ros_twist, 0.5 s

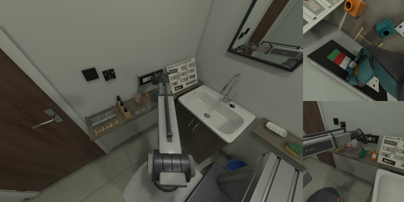R 687 -432 211, 98 -20 -1, -2 -6 -100, 13, tips 17 25 104, 17 70 106, 6 35 86, -9 31 76, -18 32 68. Base. Camera 17 120 770, 55 -43 -72, -62 -79 0

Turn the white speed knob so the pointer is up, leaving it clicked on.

twist: {linear: {x: -0.046, y: -0.006, z: 0.000}, angular: {x: -0.01, y: 0.00, z: 0.22}}
gripper: {position: 0.016}
thumb: {thumb_x: 0.001, thumb_y: -0.003, thumb_z: 0.000}
index: {index_x: 0.000, index_y: 0.002, index_z: 0.000}
middle: {middle_x: 0.000, middle_y: 0.000, middle_z: 0.000}
ring: {ring_x: 0.000, ring_y: 0.000, ring_z: 0.002}
little: {little_x: 0.000, little_y: 0.001, little_z: 0.002}
cmd_vel: {linear: {x: 0.000, y: 0.000}, angular: {z: 0.000}}
